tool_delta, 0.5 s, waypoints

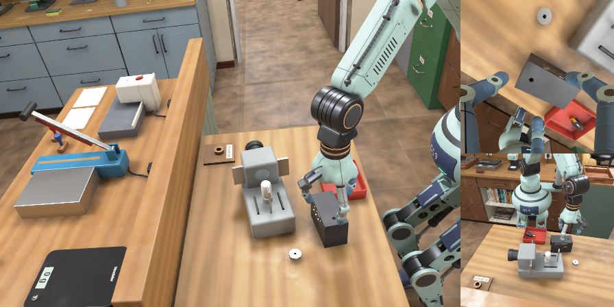R 146 677 651, -1 100 0, -13 -1 99, 87, tips 0 -52 147, 45 26 147, -45 26 147. Base. Camera 1594, -8 61 79, 99 13 0

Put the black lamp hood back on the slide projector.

R500499555500500500501t500500500i500500500m500500500 B500500500
